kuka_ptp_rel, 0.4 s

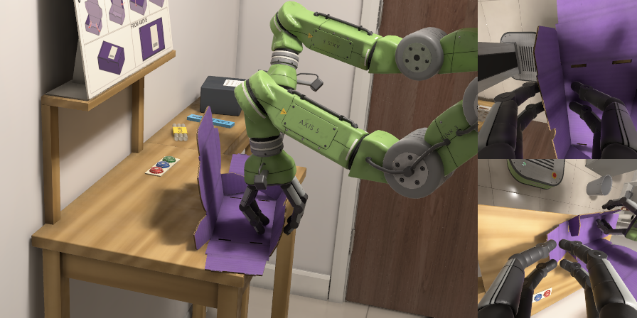R joints 17 -9 71 37 81 -136 -56, 510 -199 933, 0 51 -86, -13 85 50, 3, tips 18 -9 147, 18 10 147, -18 11 147, -18 -8 147. L joints -18 1 28 76 69 -150 -98, 434 52 846, -19 -6 -98, 98 0 -19, 35, tips 18 28 146, 18 -22 144, -18 -22 145, -18 28 145. Torso joints 763. Base. Camera 188 1383 1498, 22 -90 -36, -96 -26 6

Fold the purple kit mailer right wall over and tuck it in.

R: PTP_REL {A1 -1.14, A2 -1.64, A3 1.14, A4 1.78, A5 -1.62, A6 0.44, A7 0.79}
R: GRIP(0.0)
R: SET_thumb({thumb_x 0.0, thumb_y 2.4, thumb_z 0.0})
R: SET_index({index_x 0.0, index_y -4.1, index_z -1.1})
R: SET_middle({middle_x 0.0, middle_y -4.4, middle_z -0.7})
R: SET_ring({ring_x 0.0, ring_y 4.0, ring_z -1.3})
L: GRIP(53.4)
L: SET_thumb({thumb_x 0.0, thumb_y 16.9, thumb_z 4.5})
L: SET_index({index_x 0.0, index_y -27.4, index_z 8.0})
L: SET_middle({middle_x 0.0, middle_y -26.5, middle_z 7.6})
L: SET_ring({ring_x 0.0, ring_y 22.8, ring_z 6.8})
